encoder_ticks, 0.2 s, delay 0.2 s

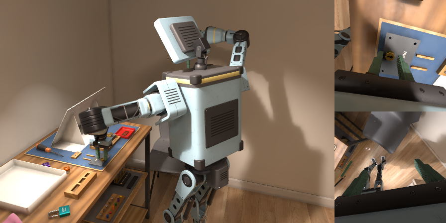R joints -16 137 32 92 131 -86 24, 436 -362 1259, 0 0 -100, 0 -100 0, 110. L joints 62 92 -83 123 -107 63 -20, 271 453 892, 1 -1 -100, 82 57 0, 34. Torso joints 508. Base. Camera -921 972 1728, 71 -58 -40, -62 -79 3
1869,3604,2412,3096,3539,1066,2324,110,2753,3097,1109,3447,836,2770,1817,34,508,0,0,2048

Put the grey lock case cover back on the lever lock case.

1869,3604,2412,3096,3539,1066,2324,110,2743,3087,1102,3437,824,2756,1821,34,508,0,0,2048
